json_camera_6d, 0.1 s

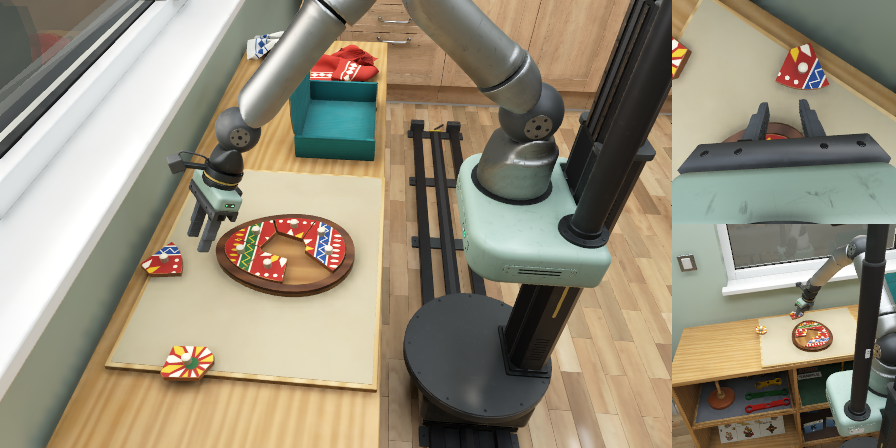R -254 26 961, -40 83 39, -54 -56 63, 40. Base. Camera 739, 0 -74 -67
{"arm": {"position": [-0.254, 0.026, 0.961], "rotation": [-0.739, -0.037, -0.673, -0.544, -0.557, 0.628], "gripper": 0.040}, "base": [0.000, 0.000, 0.000]}

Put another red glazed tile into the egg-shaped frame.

{"arm": {"position": [-0.296, 0.030, 0.962], "rotation": [-0.817, -0.196, -0.543, -0.317, -0.635, 0.705], "gripper": 0.040}, "base": [0.000, 0.000, 0.000]}
